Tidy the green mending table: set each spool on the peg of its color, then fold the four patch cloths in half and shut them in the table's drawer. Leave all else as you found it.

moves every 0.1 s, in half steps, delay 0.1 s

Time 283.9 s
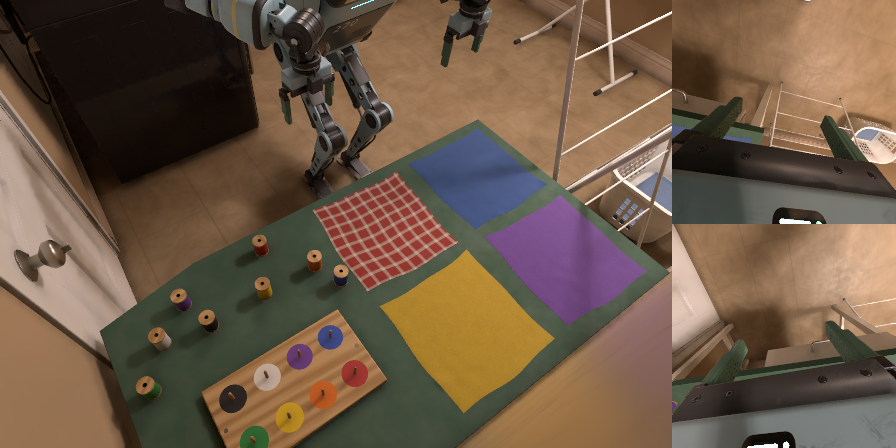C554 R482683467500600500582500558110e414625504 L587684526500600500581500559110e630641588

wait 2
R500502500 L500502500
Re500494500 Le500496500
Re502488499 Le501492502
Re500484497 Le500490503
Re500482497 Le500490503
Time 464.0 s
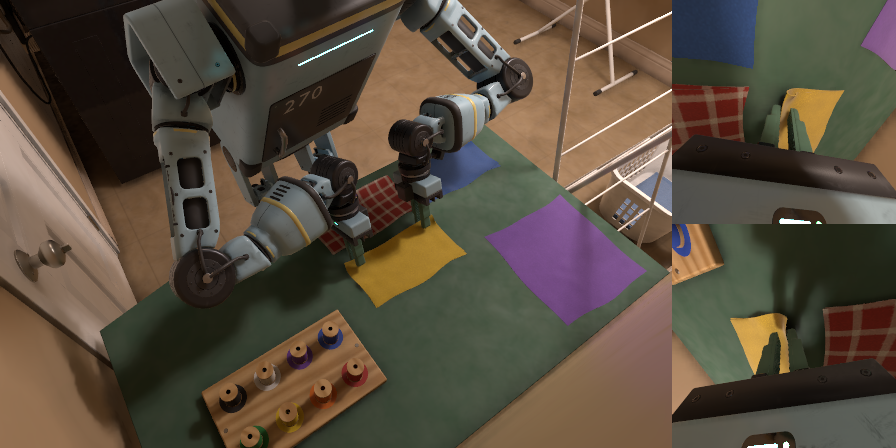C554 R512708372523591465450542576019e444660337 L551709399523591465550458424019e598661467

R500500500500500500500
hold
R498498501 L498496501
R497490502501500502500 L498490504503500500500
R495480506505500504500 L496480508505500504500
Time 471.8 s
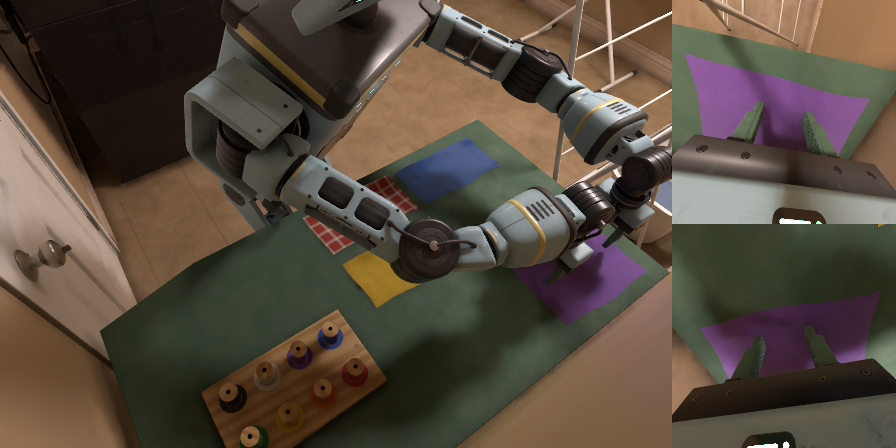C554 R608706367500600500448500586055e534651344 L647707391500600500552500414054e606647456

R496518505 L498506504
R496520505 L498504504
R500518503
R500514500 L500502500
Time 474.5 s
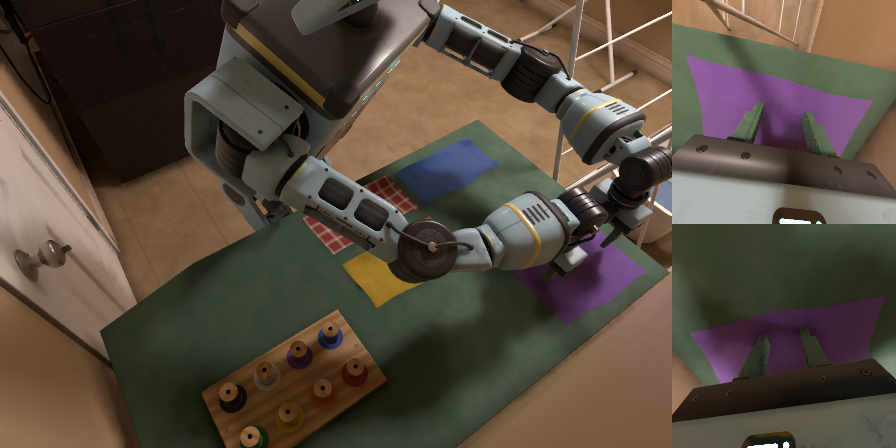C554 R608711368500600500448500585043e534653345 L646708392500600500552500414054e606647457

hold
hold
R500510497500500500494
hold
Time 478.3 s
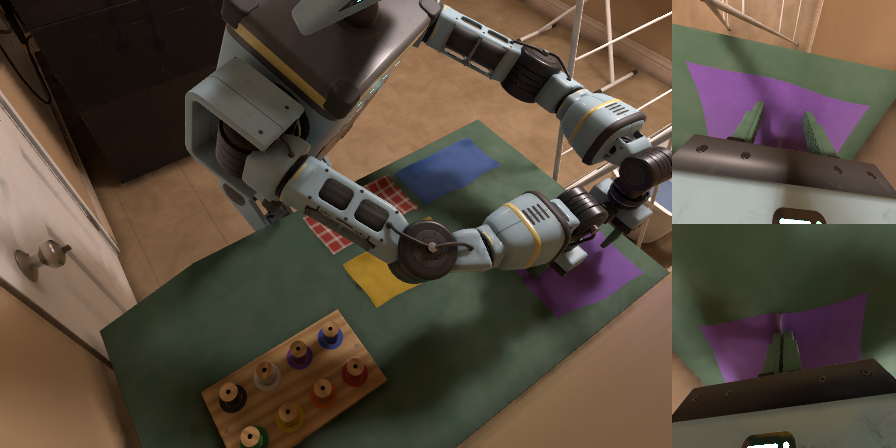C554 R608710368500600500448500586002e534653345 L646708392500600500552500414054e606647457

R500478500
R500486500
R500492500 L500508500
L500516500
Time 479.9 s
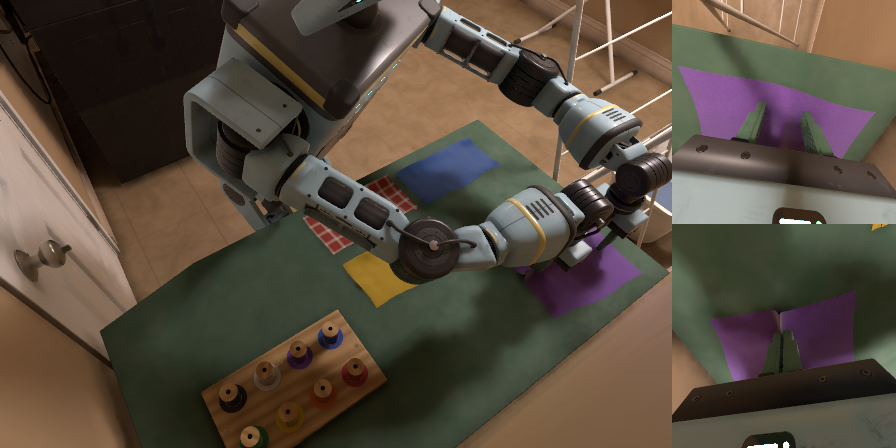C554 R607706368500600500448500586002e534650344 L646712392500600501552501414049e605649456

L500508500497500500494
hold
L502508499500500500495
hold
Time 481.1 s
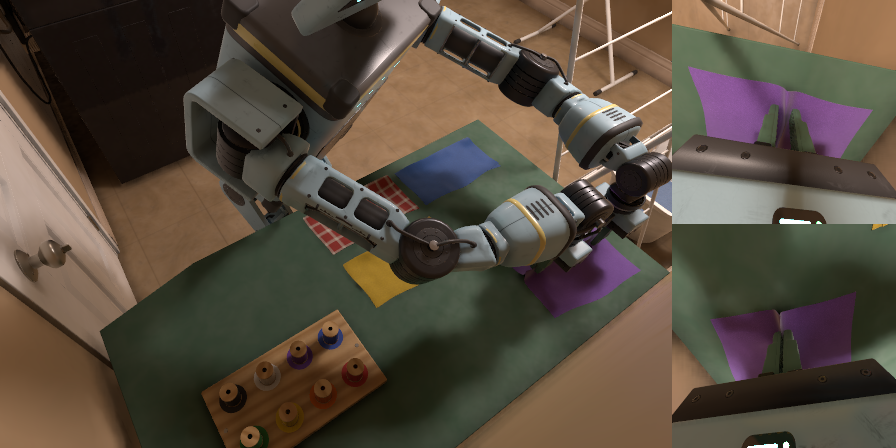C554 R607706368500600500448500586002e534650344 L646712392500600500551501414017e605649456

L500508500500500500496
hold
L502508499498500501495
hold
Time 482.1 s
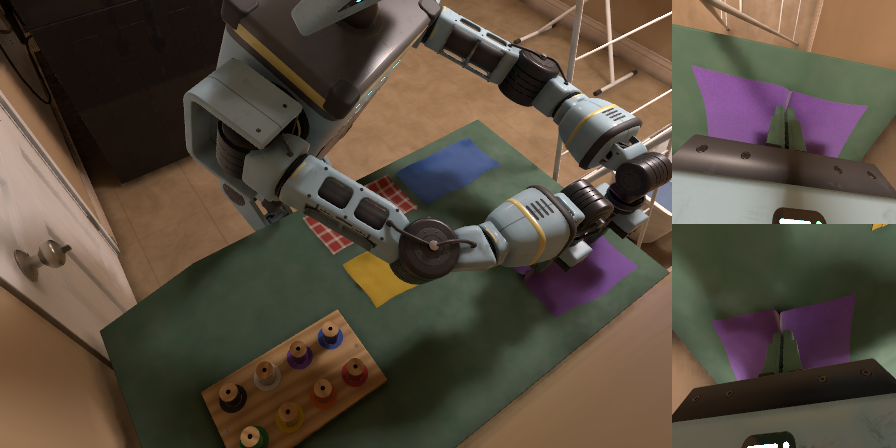C554 R607706368500600500448500586002e534650344 L646712392500600500551500414002e605649456

R494468495 L497464500
R490462493 L495452496
R487458492 L492446496
R486460491498498501500 L489448496502498499500
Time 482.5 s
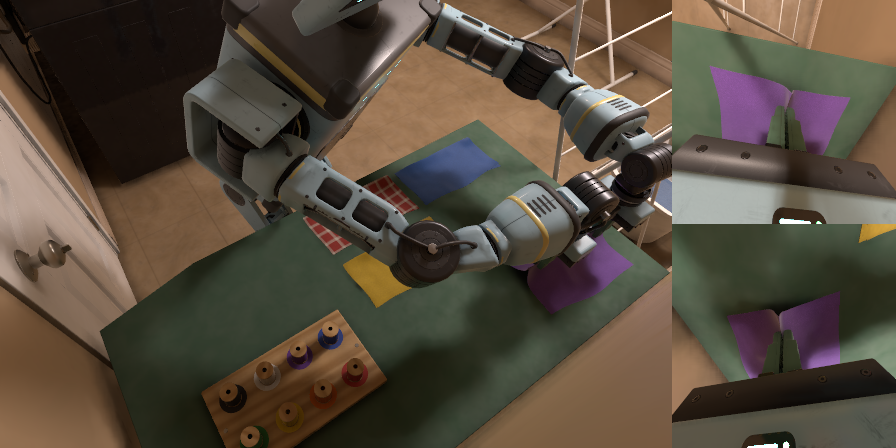C554 R606699366500600500448500586002e533648341 L645704391500600499551500414002e607646458

R487460490 L488450497
R487460490500498500500 L485450496500496500500
R486460491501496502500 L481450495
R486458491 L481450495501496502500
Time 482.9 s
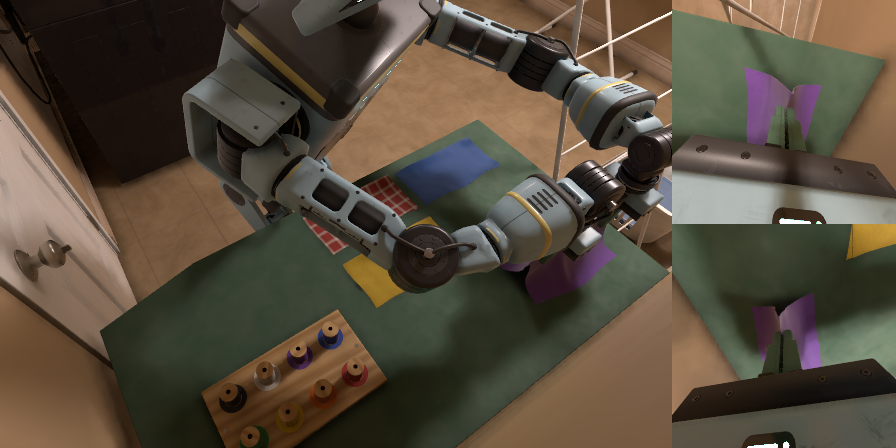C554 R603690364501600500447500585002e532645337 L642693390500600499553499415002e608642459

R488460491 L482450493
R487462492500498500500 L482452493500498500500
R490468493 L485462494
R494476495500498500500 L489472496500498500500
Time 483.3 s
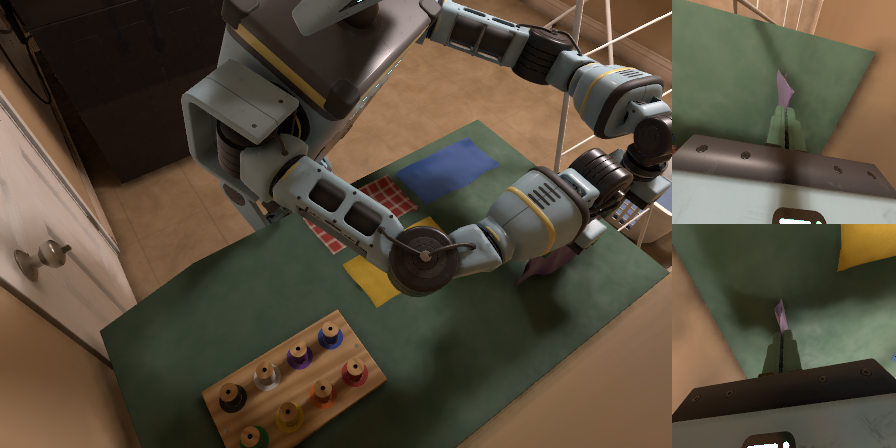C554 R600681363500600500445500584002e531641334 L638682389500600500555500416002e609638459

R496488498 L493486498
hold
hold
hold
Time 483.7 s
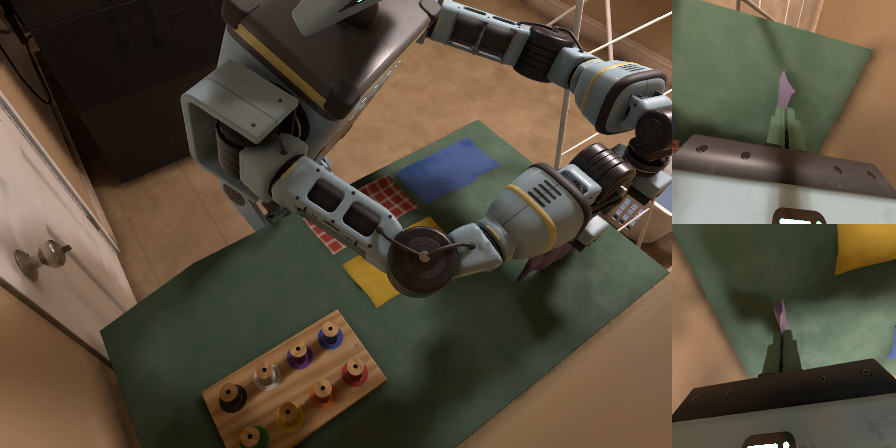C554 R600679362500600500445500583002e530640333 L637679388500600500555500417002e609636459

hold
hold
hold
hold
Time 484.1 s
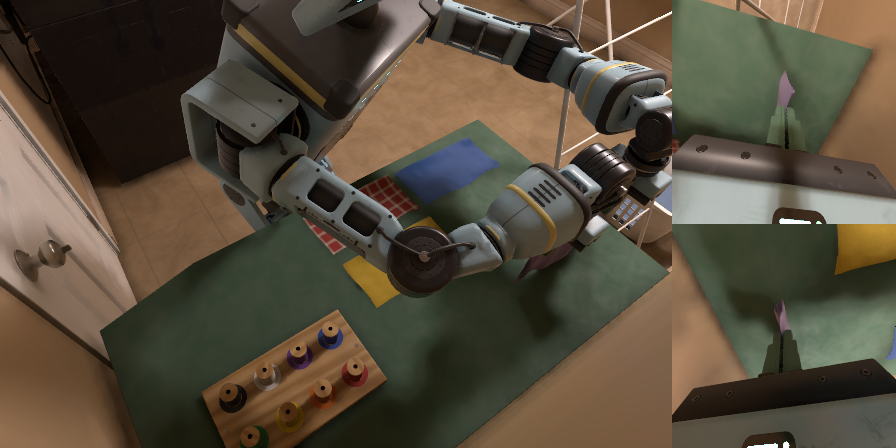C554 R600679362500600500445500583002e530640333 L637679388500600500555500417002e609636459

hold
hold
hold
hold
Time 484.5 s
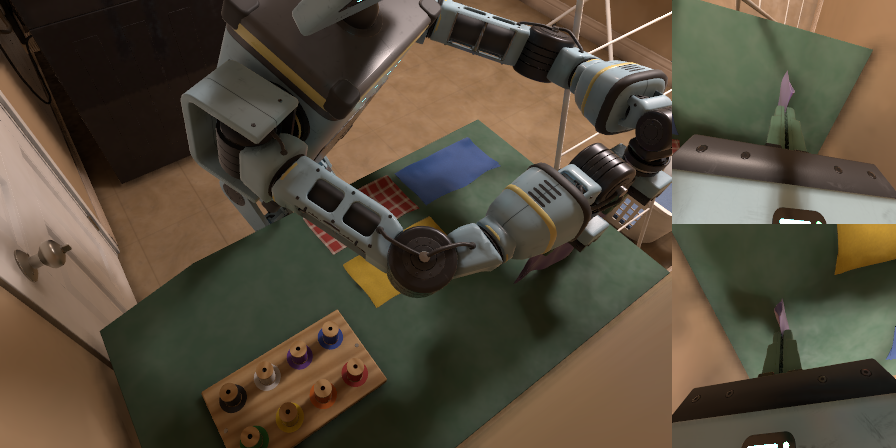C554 R600679362500600500445500583002e530640333 L637679388500600500555500417002e609636459

B493503500
B479508500
B465513500
B457516500
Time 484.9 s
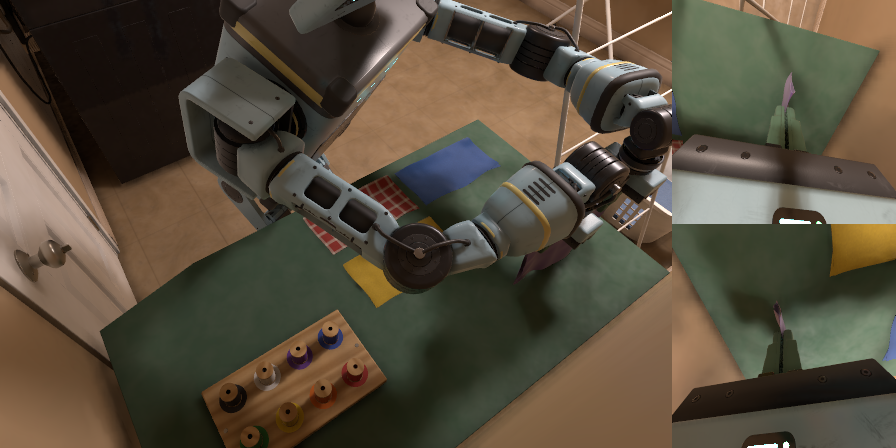C554 R597680366499600501445499583002e528640336 L635680392499600500555501417002e607636462

B458516500
B467512500
B483506500
hold
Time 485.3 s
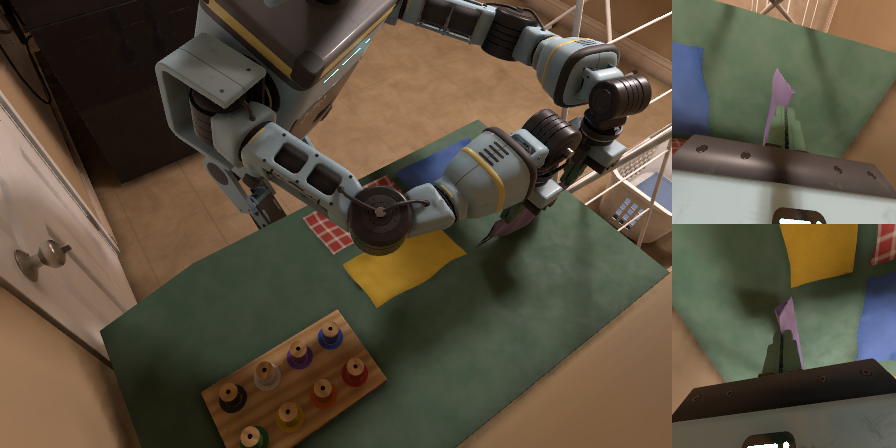C554 R585678382500600500445500583002e517640350 L623679408500600499555499417002e596636476

hold
hold
hold
hold
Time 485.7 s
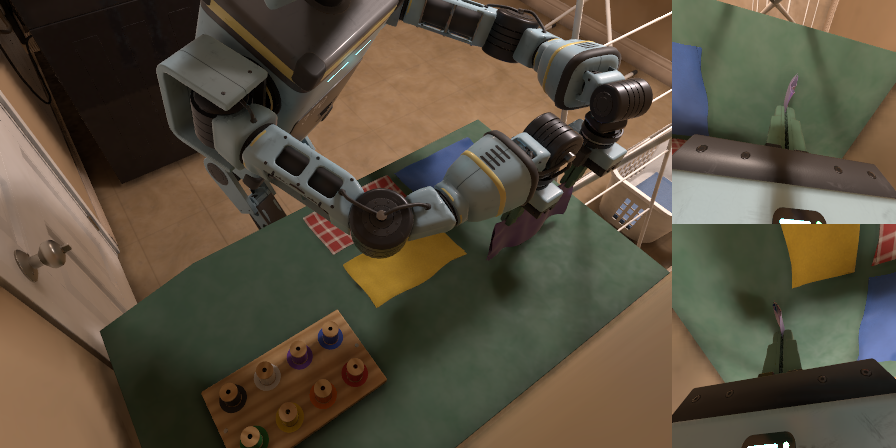C554 R586679380500600500445500583002e516640351 L624680406500600500555500417002e595636477

hold
hold
R496508505499500498500 L496508505499500498500
R492516513496500498500 L492516513496500498500
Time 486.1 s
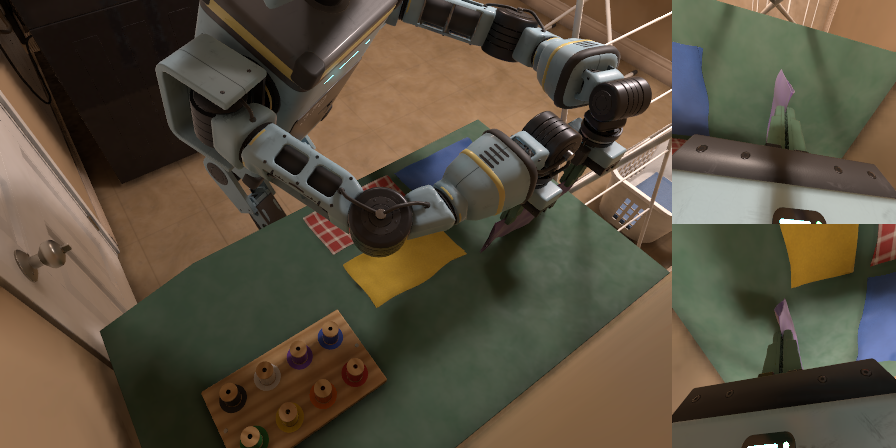C554 R586679380500600500445500583002e516640351 L623680407500600500555500417002e595636477

R487526520495500496500 L489526521495500496500
R487530525494500495500 L485532524492500496500
R485534526491500494500 L482536526492500496500
R483534528491500494500 L483534528492500496500
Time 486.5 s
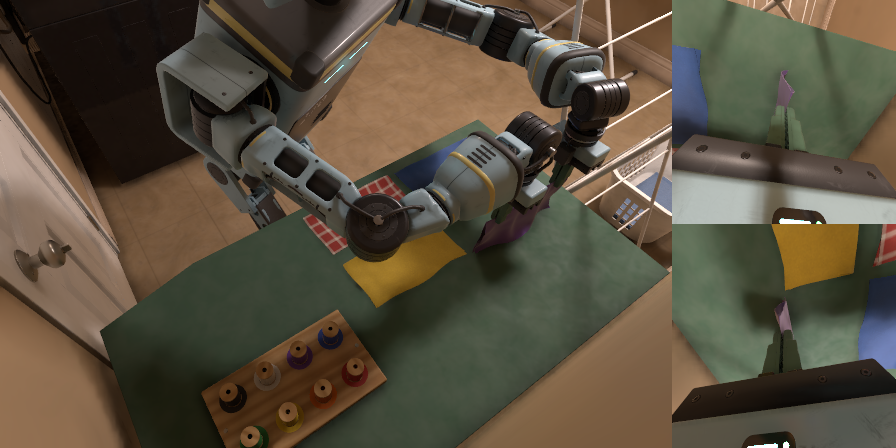C554 R583685385503600496445506583002e515644351 L621685411503600495555494417002e597641485

R482534529490500493500 L483534528491500494500
R481532527490500493500 L482532529488500494500
R479530529490500493500 L480530530487500492500
R480528530490500493500 L482530529488500491500
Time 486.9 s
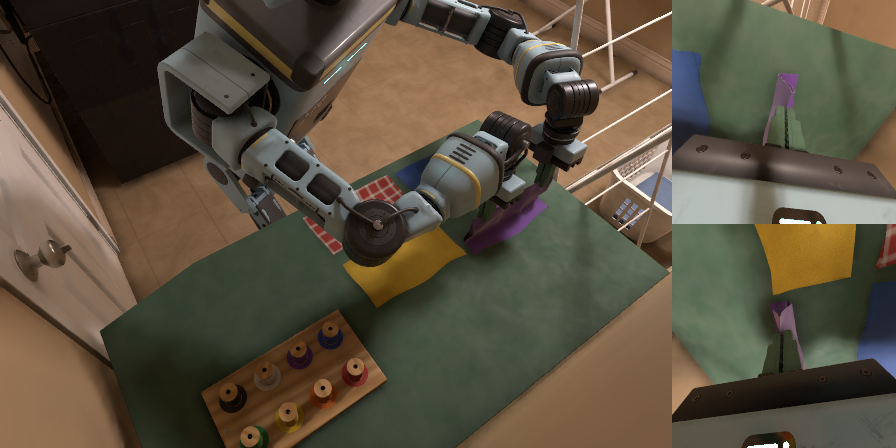C554 R579692391508599487446515583002e514648351 L617692417508599487555485418002e597648497

R480528530490500493500 L482530529490500493500
R482530529488500494500 L482530529488500494500
R482530529488500494500 L481530527488500494500
R481528527488500491500 L481528527488500494500
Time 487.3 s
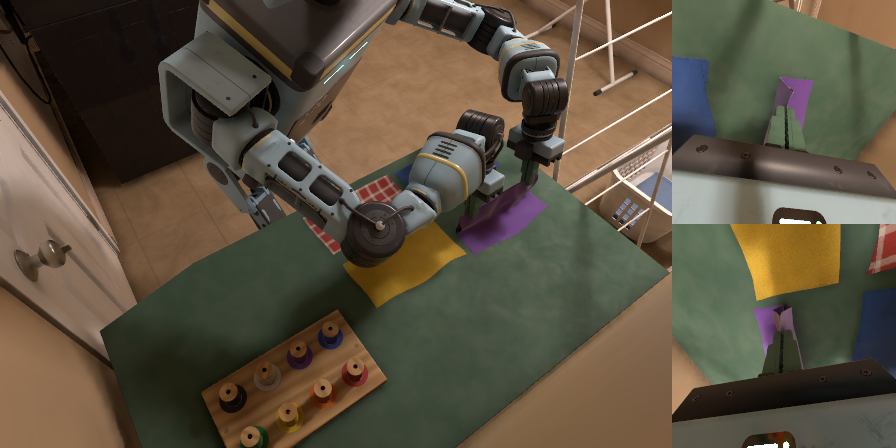C554 R575698397513597479447525581002e514652353 L613699423514597479553475419002e596653509

R482526526488500491500 L482528526490500493500
R482526526490500493500 L484528525488500491500
R484526525490500493500e508508517 L485528526487500492500
R484526525490500493500 L485526526488500494500
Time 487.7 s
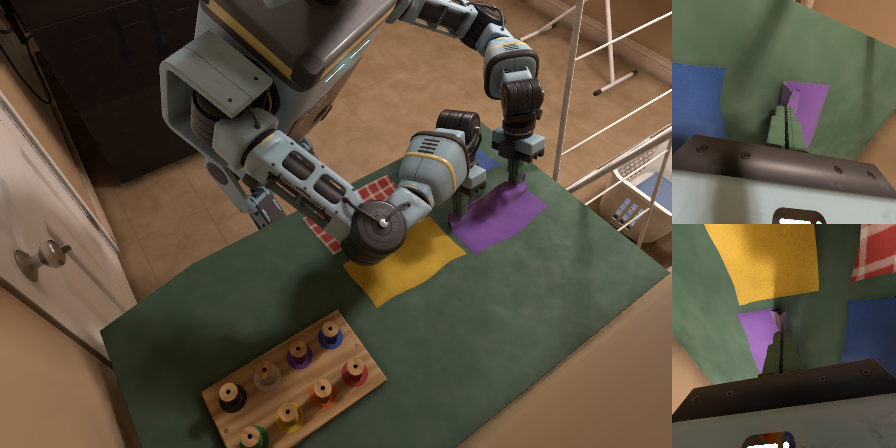C554 R571704403519594471448535578002e515656357 L609705429520594470552465422002e593657520

R486520521491500494500 L486522521491500494500
R491516514492500496500 L490516513494500495500
R495508506 L495508506
hold
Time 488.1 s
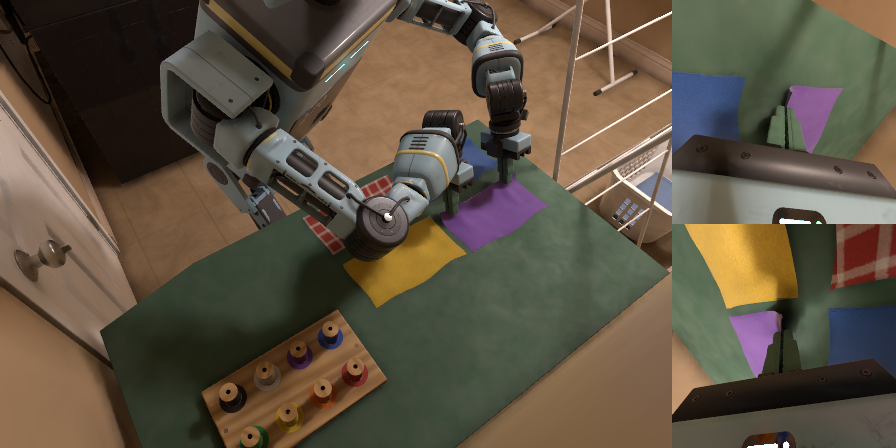C554 R569708407523591465450542576002e516658360 L606709433523591465550458424002e590659529

hold
hold
R500500500500500500510 L500500500500500500510
hold
hold
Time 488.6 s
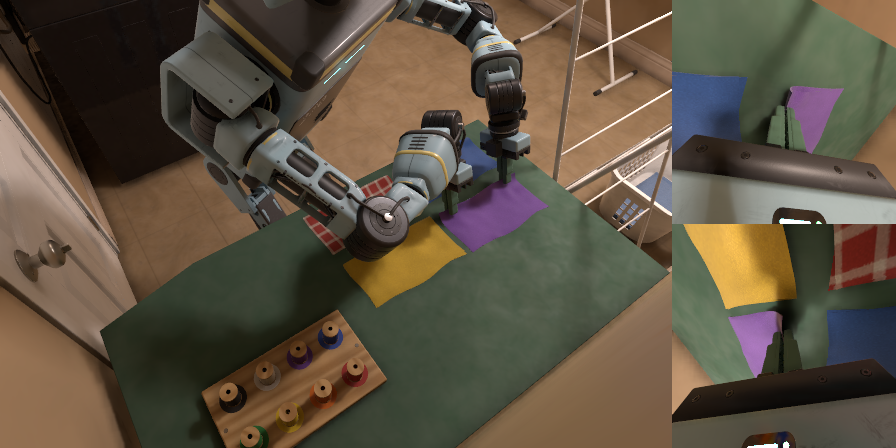C554 R569708407523591465450542576009e516658360 L606709433523591465550458424002e590659529

hold
hold
hold
hold
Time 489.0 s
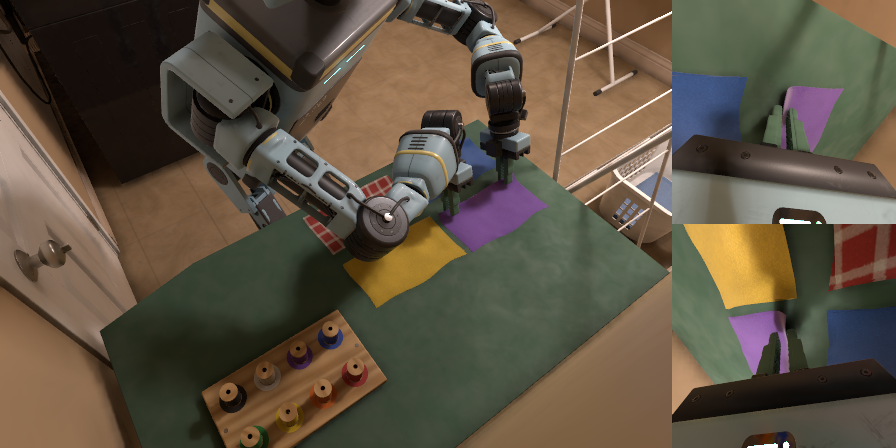C554 R569708407523591465450542576012e516658360 L606709433523591465550458424012e590659529

hold
R500500500500500500512 L500500500500500500512
hold
hold
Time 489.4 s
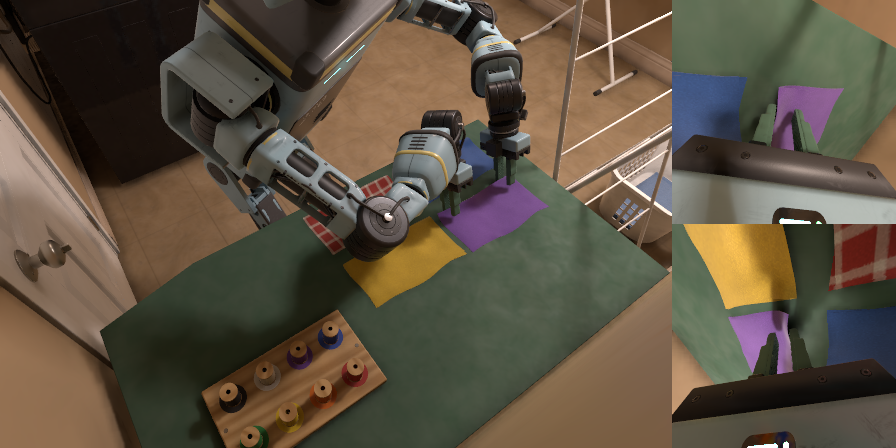C554 R569708407523591465450542576023e516658360 L606709433523591465550458424024e590659529

hold
R500496503 L500496503
R498490504503500500500e505486496 L496490505501500502500
R495480506504500502500e508472494 L496480508504500502500
R492472509505500504500e512462493 L493470510505500504500
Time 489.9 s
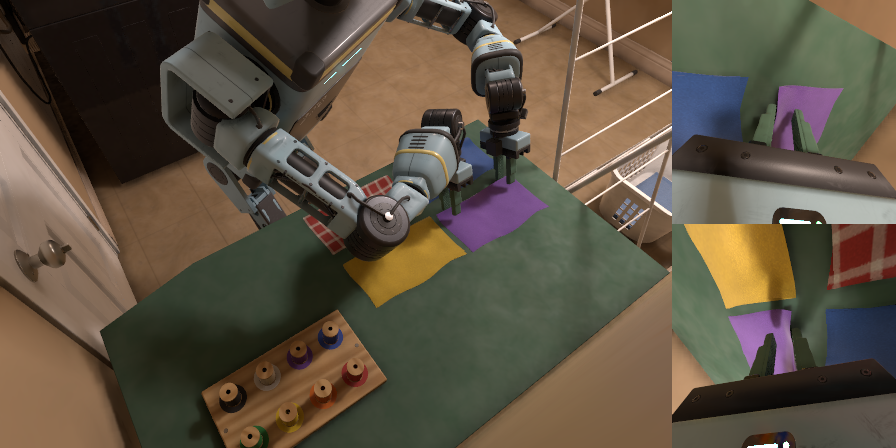C554 R568707408523591465450542576024e517657360 L606708434523591465550458424024e590658530

R490466513505500504500e514456495 L490464510505500504500e508476504
R486466511e514454495 L486466511
R483468508502500503505e511454494 L482468509503500500505
R479470506e508454491 L479472509
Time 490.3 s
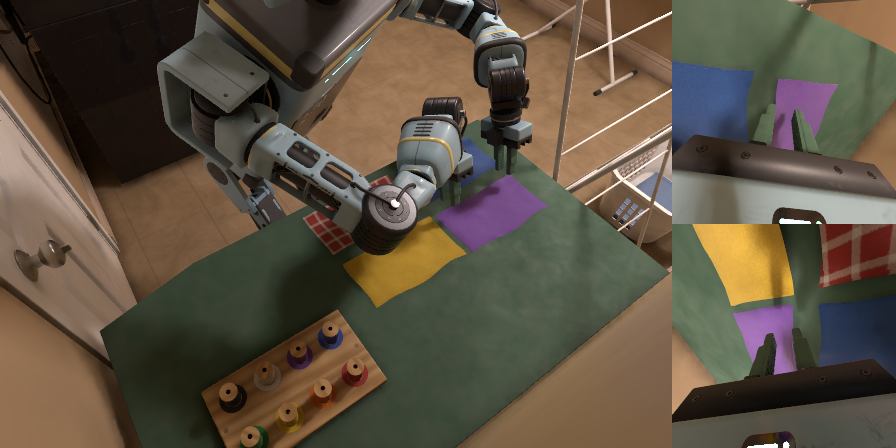C554 R566700410521592468449538577024e519648359 L604701436521592468551462423024e592654530

R478472504e507456492 L481472505
R482482503e504466495 L482480503
R490488503e503478498 L490488503
R496494501 L496494501
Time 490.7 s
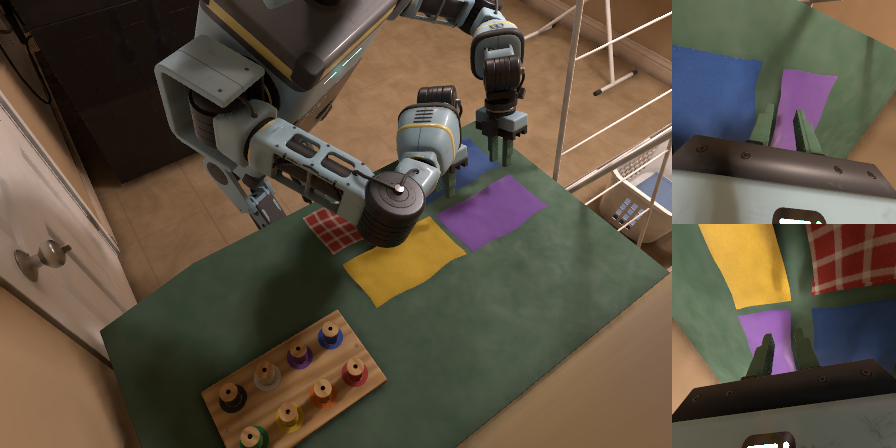C554 R562695411520593469449537577029e521639357 L600695437521593469551462423029e592653530

hold
hold
hold
B498501499
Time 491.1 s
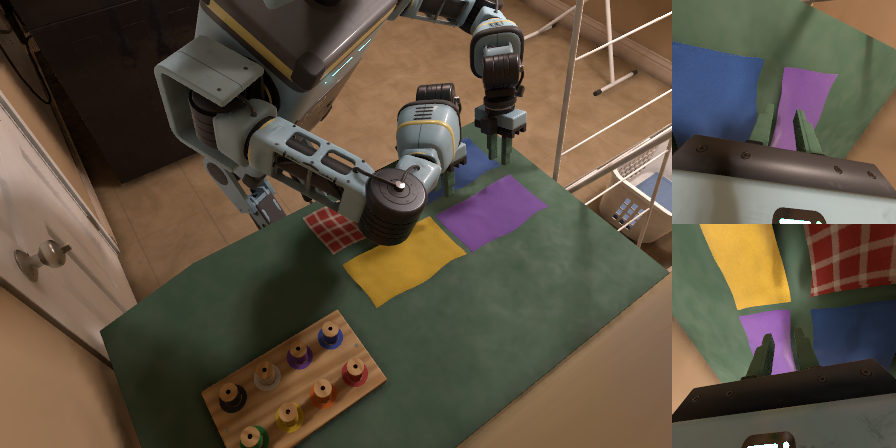C554 R561694411520593469449537577029e521638357 L599695437521593469551462423029e593652531

B492504496
B483509493
B474514489
B466519485
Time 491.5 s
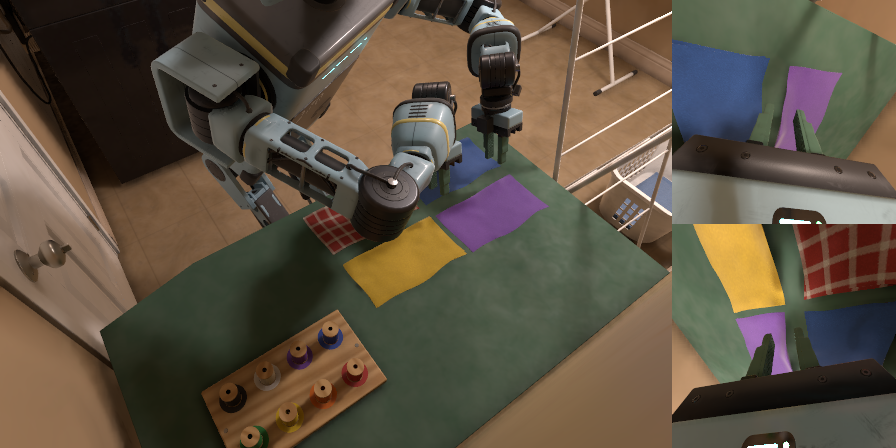C554 R558694414520593469450537578029e518638360 L596695440520593469550463422029e591652532

B459523481
B453526479
B447529477
B444531475
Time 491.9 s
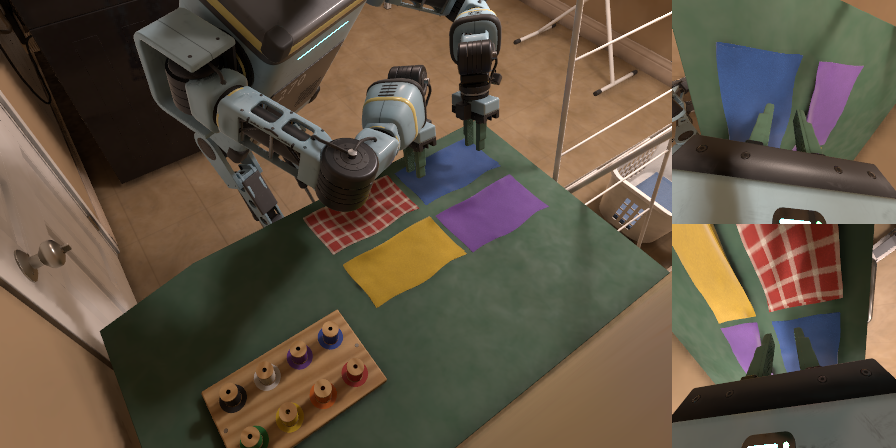C554 R545694428518593468455537581029e503638375 L585695451519593468546463419029e586652543

B442533474
B440534473
B441533474
B442532474
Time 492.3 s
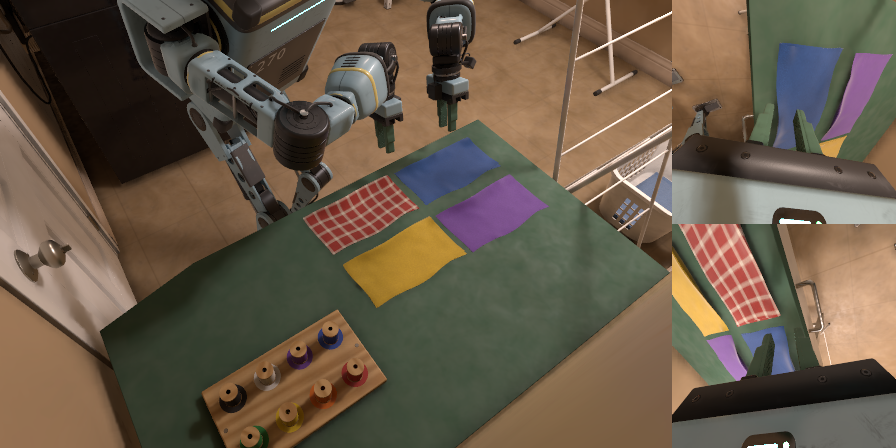C554 R529694448515593466461537584029e483638398 L570695468516593466539463416029e579652559

B446530476
B450528477
B455525480
B462521483
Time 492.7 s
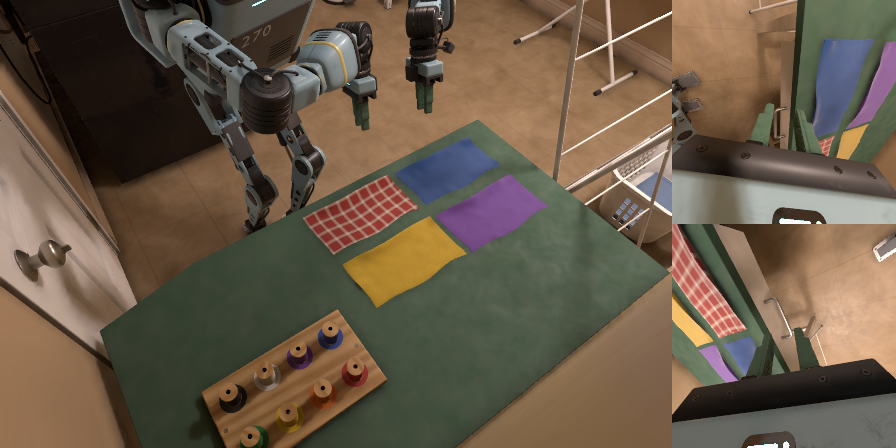C554 R515694468513593465467537587029e466638421 L558695485514593465533462413029e573652575

B469517487
B478512490
B487507494
hold
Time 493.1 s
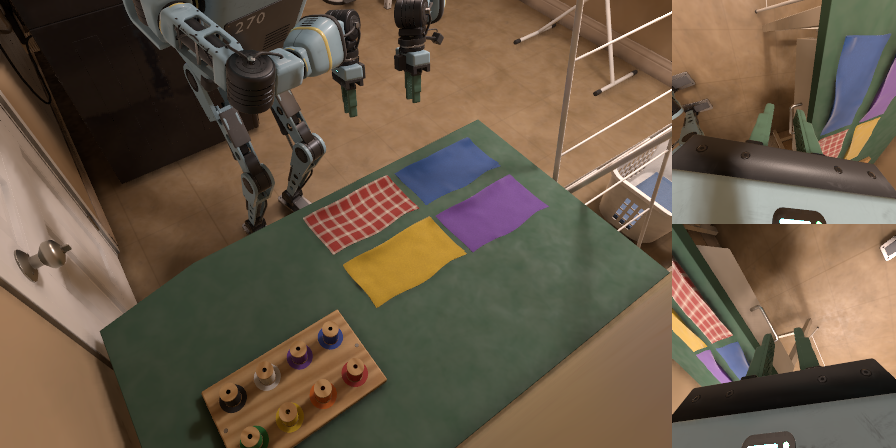C554 R509694478512593464471537588029e457638436 L552694494512593464530462412029e570652585

hold
hold
hold
hold
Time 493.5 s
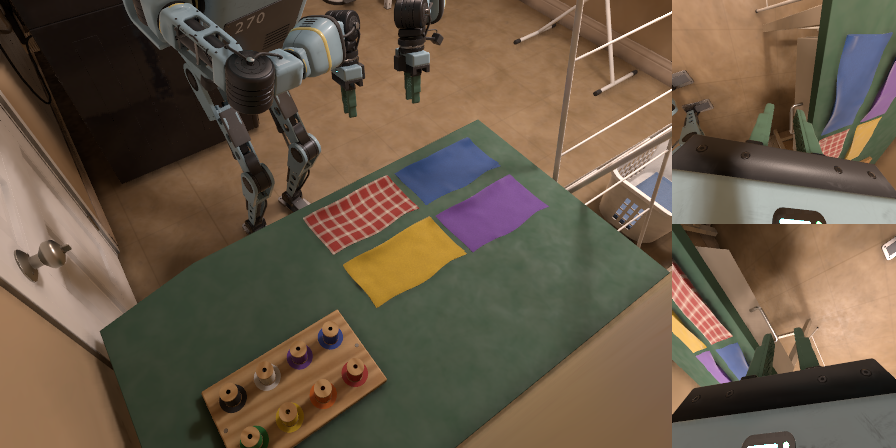C554 R509694478512593465471537588029e456638437 L552695494512593465529463412029e570652585

R483500490504498502500
R465502477507494502500
R444504462511492504500
R429506456513490508500 L499502498
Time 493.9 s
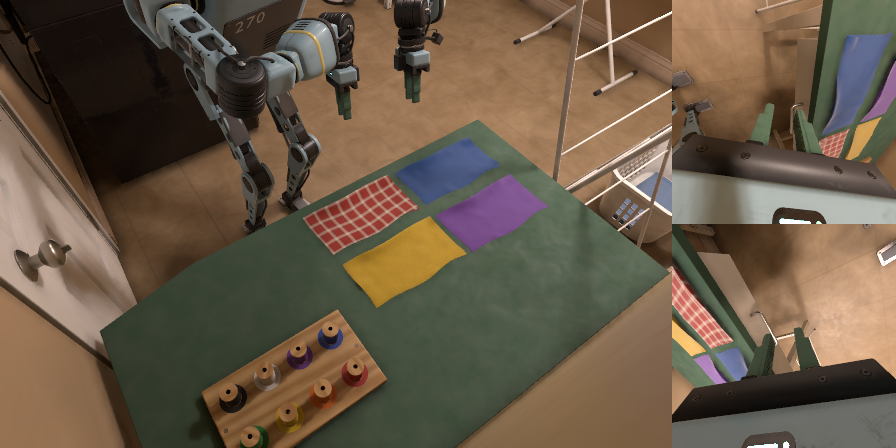C554 R504694475511594468468534588029e452638433 L552695494512593464529462412029e570652586

R422506454516490508500 L493510490496498498500
R421506452516488508500 L485520481492496496503
R421506449516488508500e397494453 L476532468488494494500
R421506449514488509500e394490460 L471540459485492494500
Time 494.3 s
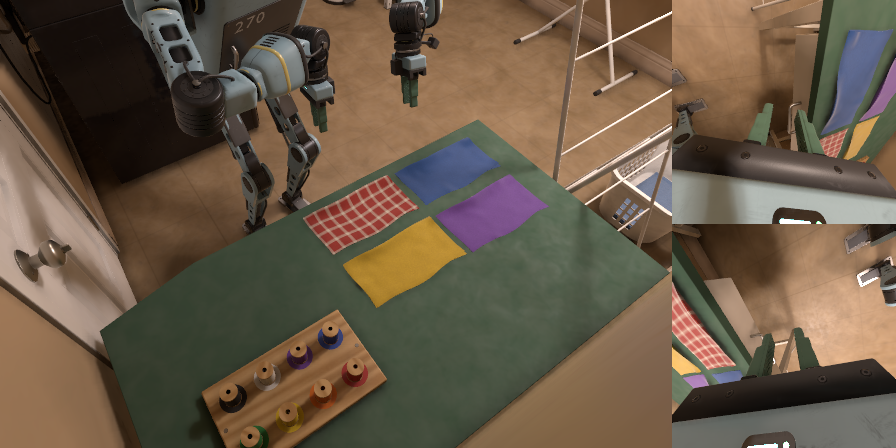C554 R487696465508598480458522588029e433639421 L550698491515591461530458414032e569654584

R423504451514490509500e391492469 L469544456484490492500
R422504454516490508500e387492477 L468542454483490490500
R424504452515488506500 L467544457484490492500
R424506452513488508500 L467544457482490493503
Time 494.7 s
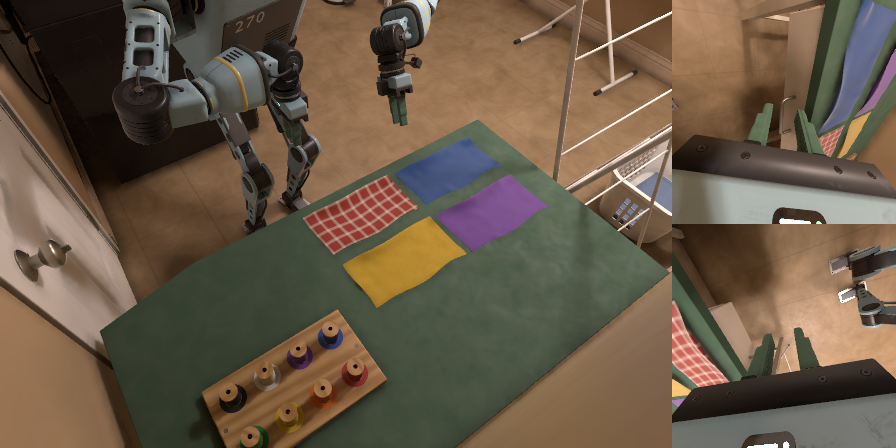C554 R470697454504600492450509586029e409637414 L543707481523585452533447422032e565663577

R438504462512492506500 L469544456481490492500
R457502473509494506500 L467544457483490490500
R478500487 L467542457484490492500
R494500495 L469542456484490492500
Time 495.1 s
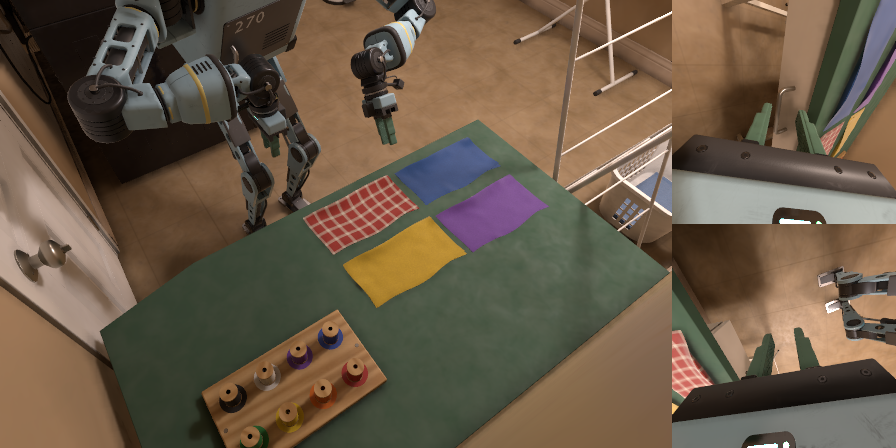C554 R458697447500600500445500583029e390636414 L536717472532576444535435432035e558674570

L470544457483490490500
L469542459483492490500
L473534465485494494500
L482524476489494496500
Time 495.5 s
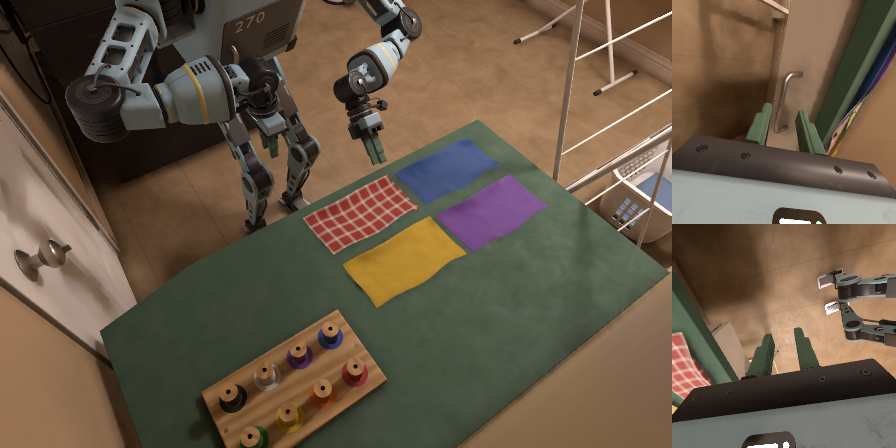C554 R458697446500600500445500583029e389636414 L530726463540567437535426443035e548684563

L492512489
L498504497
L500500500
hold
hold
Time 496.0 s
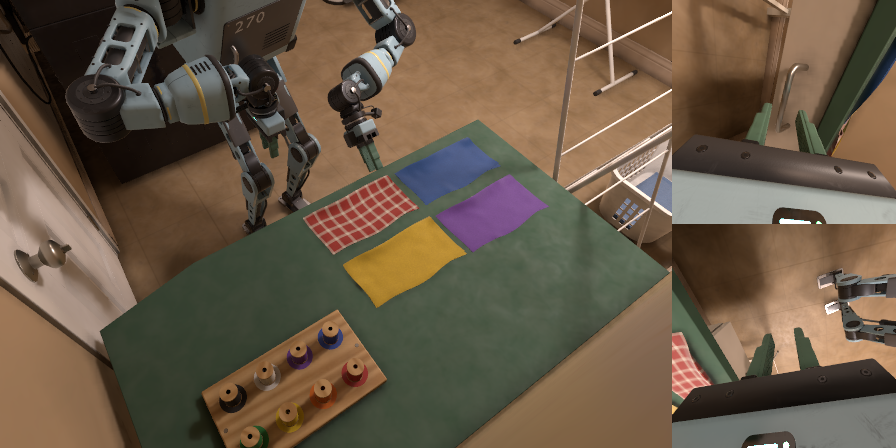C554 R458697446500600500445500583029e389636414 L528728460542564436535423446035e544687561

hold
R499500498
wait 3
L504506495
L509512488
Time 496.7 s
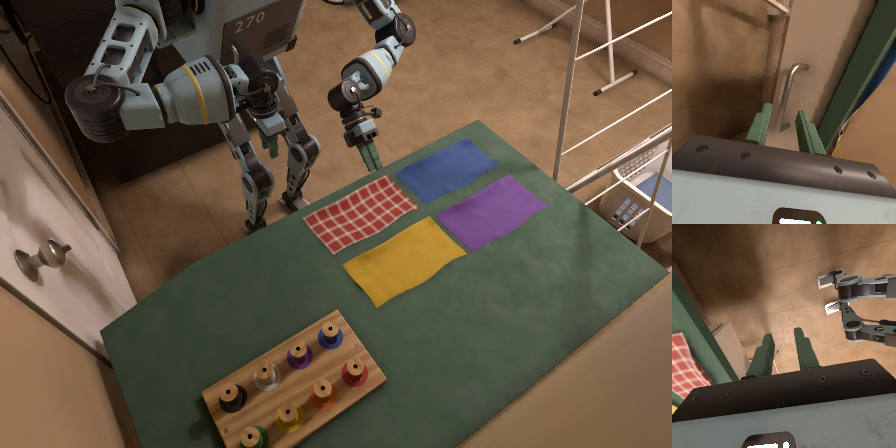C554 R458697446500600500445500583029e389636414 L528728460542564436535423446035e544687561

L513518480e500496487
L515522476500500500497e500496483
L518524474
L516524475
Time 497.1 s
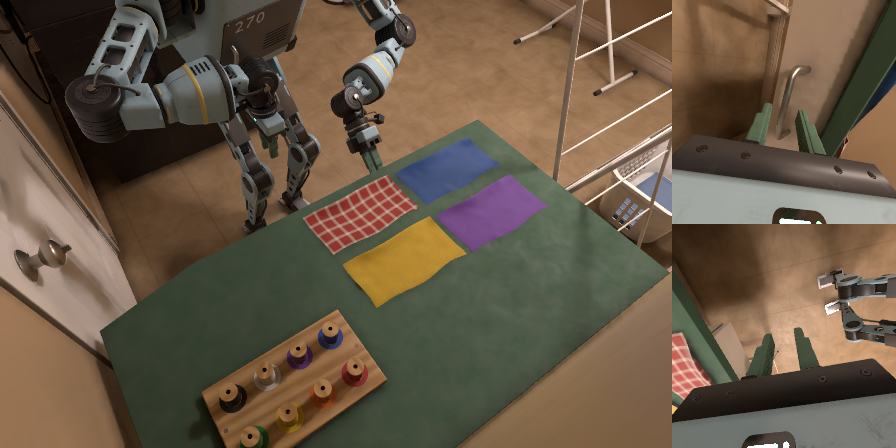C554 R458697446500600500445500583029e389636414 L531732457542564436535423446032e544686559

L514520479
R500502500 L509514486
L504506492
hold
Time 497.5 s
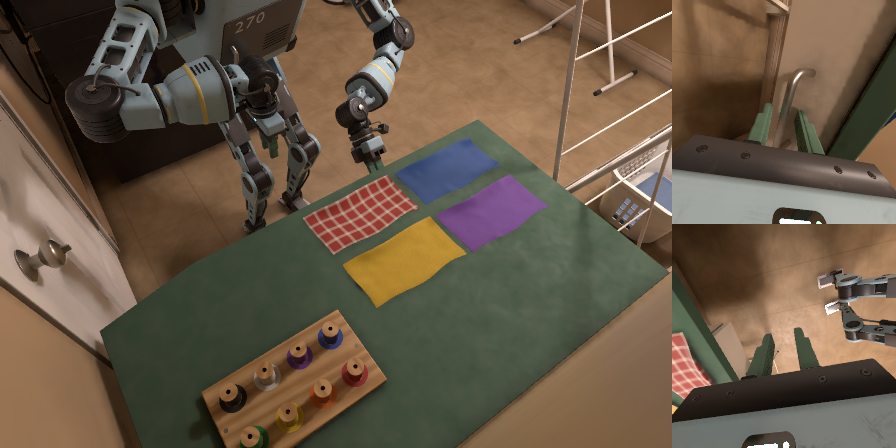C554 R458697446500600500445500583029e389636414 L534736452542564436535423446032e542687556

L500500500
hold
L500500500500500500468
hold
hold
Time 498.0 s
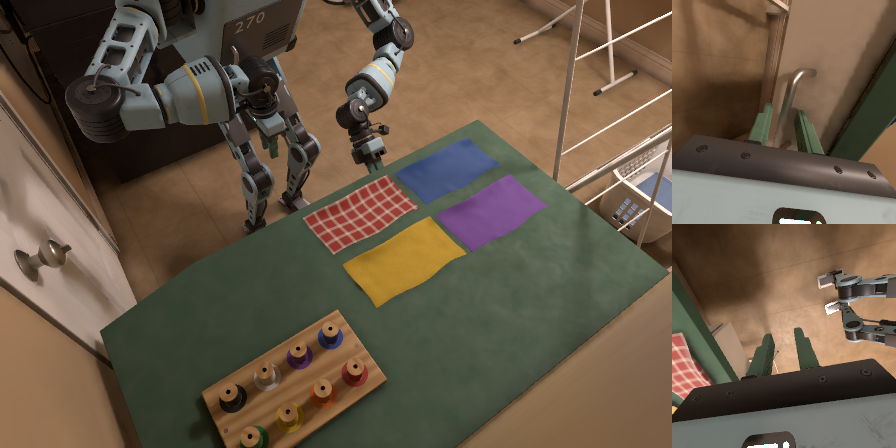C554 R458697446500600500445500583029e389636414 L534736452542564436535423446025e542687555

hold
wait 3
L498500504
L494500509
L491500514
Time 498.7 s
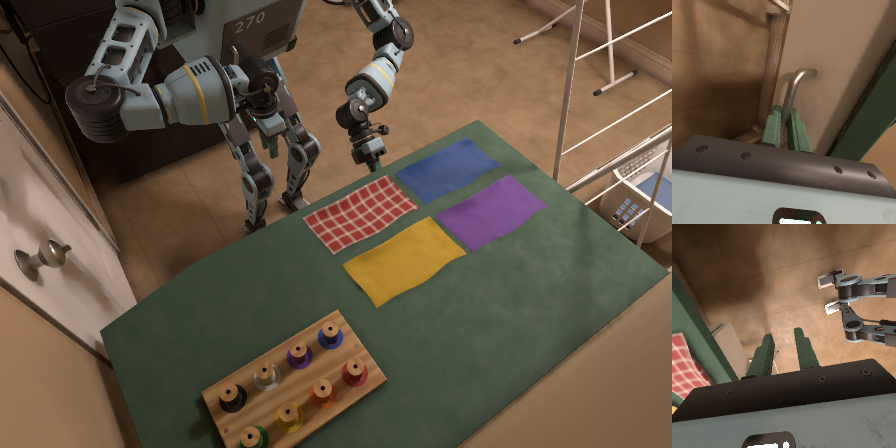C554 R458697446500600500445500583029e389636414 L534736452542564436536423446011e542687556

L491500514
L494500509
hold
hold
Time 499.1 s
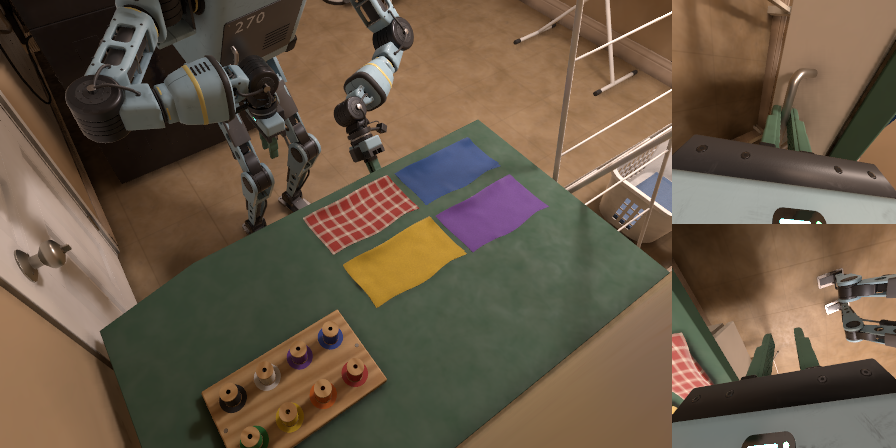C554 R458697446500600500445500583029e389636414 L532736454542564436536423446011e542687557

L491500512
L485500524
L477500535
L473500543
